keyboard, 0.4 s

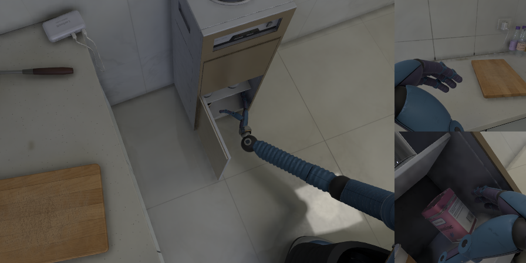R 230 1728 754, -79 8 61, 61 0 79, 116, tips 17 -7 142, 26 154 119, 5 158 130, -17 155 120. L 89 791 -59, -37 70 60, 90 11 42, 116, tips 15 27 139, 23 -111 142, 6 -111 142, -11 -112 137. Camera 1854, 4 94 33, 100 -4 0

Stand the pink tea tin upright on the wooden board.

R> a7 w17
